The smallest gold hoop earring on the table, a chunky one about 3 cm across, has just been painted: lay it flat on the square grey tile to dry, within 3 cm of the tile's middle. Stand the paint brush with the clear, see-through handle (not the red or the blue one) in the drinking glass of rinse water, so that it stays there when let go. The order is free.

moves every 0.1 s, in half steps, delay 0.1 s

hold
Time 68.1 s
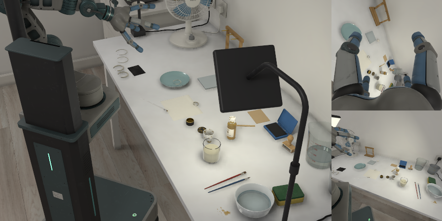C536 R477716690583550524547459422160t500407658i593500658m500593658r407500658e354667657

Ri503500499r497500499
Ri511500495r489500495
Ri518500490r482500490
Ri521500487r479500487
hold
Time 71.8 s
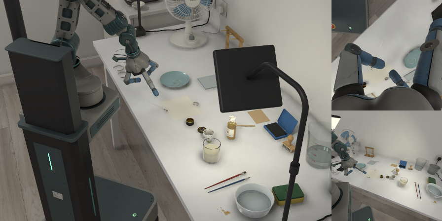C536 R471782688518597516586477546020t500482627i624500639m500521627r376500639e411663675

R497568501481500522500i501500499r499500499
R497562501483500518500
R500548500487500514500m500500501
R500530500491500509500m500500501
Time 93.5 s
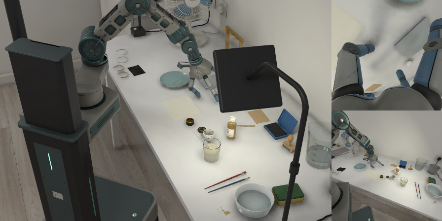C536 R544795697536593512588462529091t500445657i624500638m500555657r376500638e470683684

R499472497t500506500m500494500
R497478496499496502500t500512493m500488493
R495492497496490503500t500512491m500488492
R494500499493480506500t500511483m500488484
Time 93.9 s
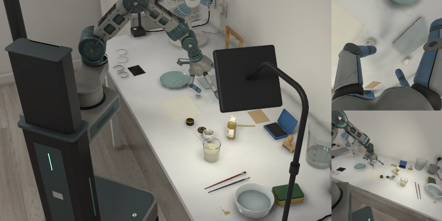C536 R544791697535593512588463531074t500454654i624500638m500547655r376500638e469681684

R492502498492472507500t500513476m500487475
R490502498491468509500t500512480m500488478
R488502501491466509500t500510487m500490485
R488500501490466511500t500509496m500491494
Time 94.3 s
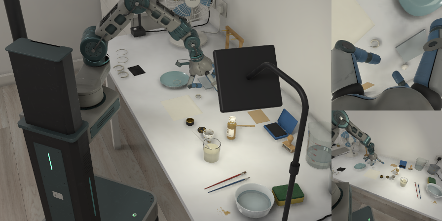C536 R541791696527595513581470551043t500469630i624500638m500532631r376500638e470681683

R487502499489466510500t500506499
R487502499489466510500t500505500m500495500
R489502499491468509500t500505500m500495500
R488502501491468509500m500495500
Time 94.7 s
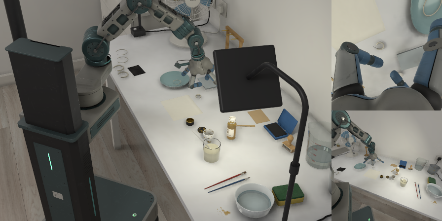C536 R539791696518598511569479569029t500476627i624500638m500525627r376500638e472681684

R488502501489466510500t500501499i500500501m500498499
R488502501489466510500t500502498i497500503m500496497r503500502e506512511
R489502499489466510500t500501499i500500501m500499499r500500499
R487502500491466509500t500502499i497500503m500497498r502500502
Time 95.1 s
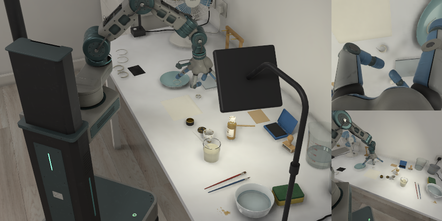C536 R536792696509599507550489586022t500480627i624500639m500521627r377500639e474682685

R488502501491468509500t500502500i493500506m500497499r506500505
R491506500492476507500i493500506
R493510501493482506500t500499502i503500497m500501502r497500498
R496512500496490503500
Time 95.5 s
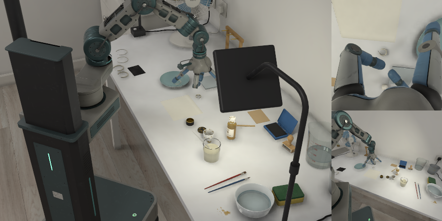C536 R534792696501600502530497595016t500482626i618500644m500517625r382500643e476684687

R498514499
R500518500
R500518500
R502516501
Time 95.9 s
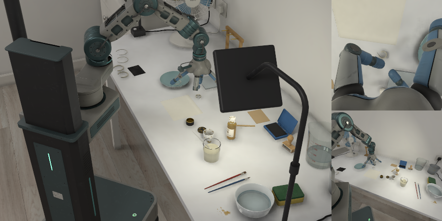C536 R533796696500600501526499597019t500481628i624500638m500519627r376500638e477685688

R500514500
R500512500
R500508500
hold
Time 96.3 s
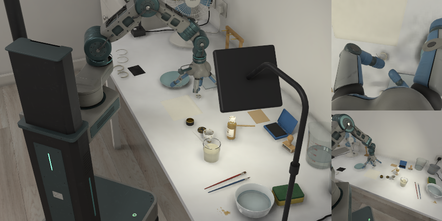C536 R533799696500600501526499597019t500481628i624500638m500519627r376500638e479687688

hold
hold
R498510499498494499500t500501500m500499500
R496520498497488501500t500502498i497500503m500497498r502500501
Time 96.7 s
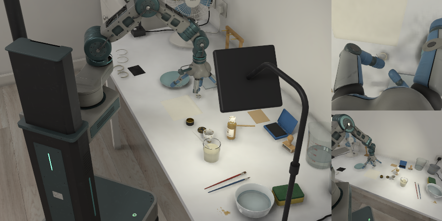C536 R533799696500600501525499597019t500481628i624500638m500519627r376500638e479687688

R496526500499486502500t500501500i501500500m500499500r500500499
R498526499500490500500t500502499i498500502m500498499r502500501
R501520498500492500500t500503501i501500499m500497501r499500499
R500516500500490500500t500501500m500499500r499500500
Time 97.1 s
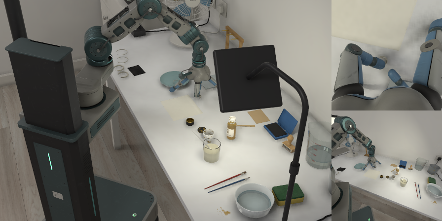C536 R533805696500600500517500599016t500483627i623500639m500517626r377500639e481689688

R500514500500486500500t500502501m500498501
R498512499500484500500t500501499i499500501m500499499r501500501
R498514499500484500500t500503498i494500506m500497498r506500506
R500514500500486500500i494500506m500496498r506500506
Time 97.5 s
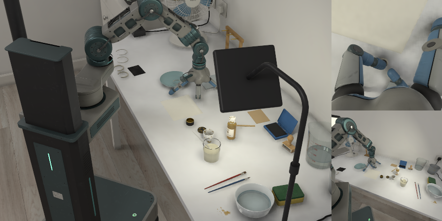C536 R533806696500600500509500600012t500485627i626500636m500515627r374500636e482691688

R499512502500490500500m500497498
Rt500499502i499500501m500501502r501500501
Ri498500502r501500501
hold
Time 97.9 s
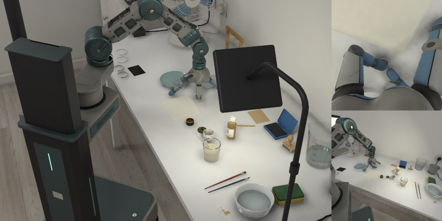C536 R533807696500600500504500600007t500487626i627500635m500512625r374500636e482691688

R497512501i496500504r503500503
R497514501
R497518501t500505500i494500505m500495500r505500504
Ri495500505r504500504
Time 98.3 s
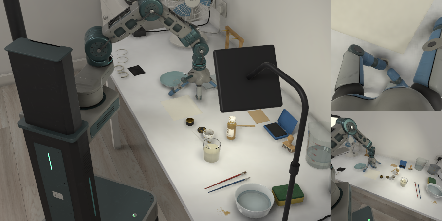C536 R533807696500600500504500600010t500486628i629500633m500514627r372500634e483691688

Rt500505500m500495500r504500504
Rt500505500m500495500
Rt500501500m500499500
Rt500501498m500498498r506500506
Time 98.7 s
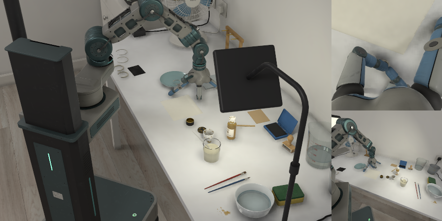C536 R533807696500600500504500600000t500492628i630500632m500509628r371500633e483691688

Rt500501498
Rt500502498m500497498
R496514500
R496508500
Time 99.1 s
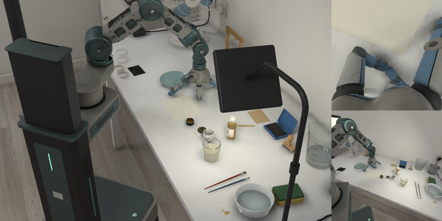C536 R533808696500600500504500600000t500491627i630500632m500509627r371500633e483691688

R496502500
R496496500
R497490501i494500506r506500506
R497482501i494500506r506500506
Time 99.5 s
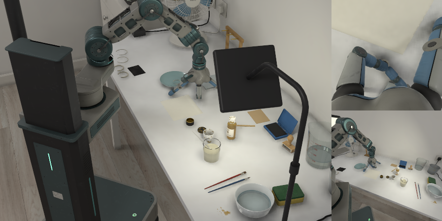C536 R533806696500600500503500600000t500491628i627500635m500508627r373500635e482691688

R499476502i494500506r506500506
R500472500i493500506r507500506
R500472500t500502499i493500506r507500506
R500480500
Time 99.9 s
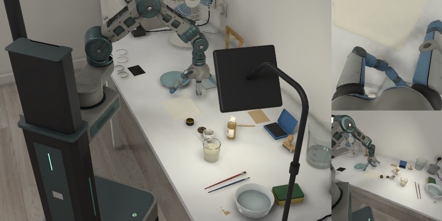C536 R533802696500600500502500600000t500491628i621500641m500508627r380500642e480688688

Ri494500504m500497498r505500504
R500500500i497500502r502500502
hold
Ri496500503
R503496504502502496500r499500499
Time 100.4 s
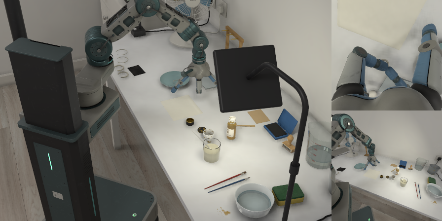C536 R533800696500600500502500600000t500491628i613500647m500508627r386500647e479686688

R506492507505508494500i497500502m500498498
R507486514511516492500i500500499r498500498
R511482518515522487500i502500499
R512478521517524483500i501500499
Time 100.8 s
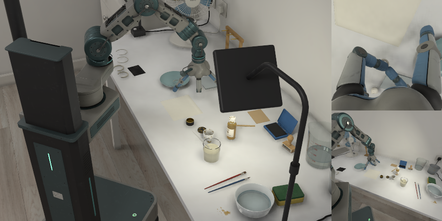C536 R533798697503600502506498600000t500491628i610500649m500508627r385500646e478685687

R514478522517526482500i501500499r498500499
R514478522519528482500t500501499i501500499
R513478524519526482500
R515476525519526482500
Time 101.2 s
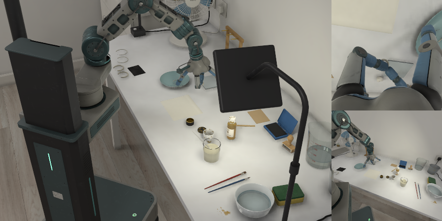C536 R537793703518597514526482595000t500491628i612500648m500508627r383500645e472682686

R513478524518526484500r499500499
R517484526514526489500
R518492528508526497500
R523502531500524509500
